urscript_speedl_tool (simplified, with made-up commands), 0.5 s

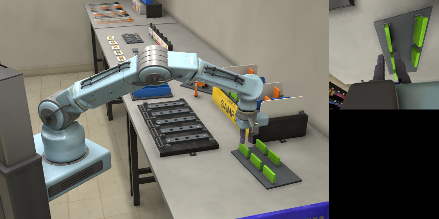R 266 683 1203, -1 100 0, 95 1 32, 20. Base. Camera 765, 0 42 91, 100 1 0

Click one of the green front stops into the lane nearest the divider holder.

speedl(in_tool([0.036, 0.022, 0.049, -0.02, 0.00, -0.03]), a=5)
rq_move(184)
set_base([0.000, 0.000, 0.000])
